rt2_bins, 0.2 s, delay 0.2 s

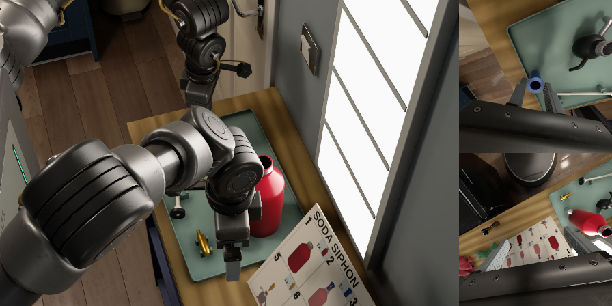R 454 -48 1066, 0 0 -100, 0 100 0, 110. L 436 402 840, 0 0 -100, -31 -95 0, 34. Camera 406 -647 2100, 5 60 -80, 100 -8 0

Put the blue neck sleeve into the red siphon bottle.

0 128 128 128 128 128 128 0 132 110 150 128 128 122 181
